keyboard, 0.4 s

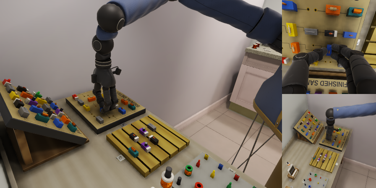R -128 432 677, -1 100 -1, 68 0 -73, 9, tips 0 -16 174, 15 16 177, -15 15 177. Base. Camera 1261, 3 47 88, 100 -7 0

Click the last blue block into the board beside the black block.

> a1 r13 s1 x9
